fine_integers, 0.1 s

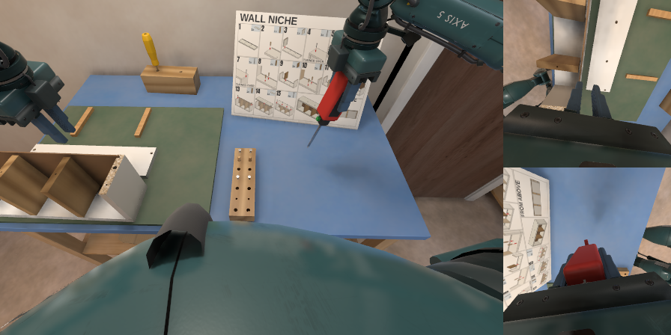R 463 -300 1014, 0 1 -100, -100 0 0, 42. L 507 277 1001, 4 0 -100, 94 -35 3, 18. Base. Head -13 54. Camera 101 -17 1330, 57 -14 -81, -23 -97 0
46250,-29955,101378,-22138,22160,69,4183,50726,27670,100109,25641,17825,518,1816,0,0,0,-2342,9419

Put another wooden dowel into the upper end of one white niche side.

46239,-29929,101507,-22130,22151,70,3183,50187,21642,99837,27127,15196,804,1816,-1,8,0,-2312,9411
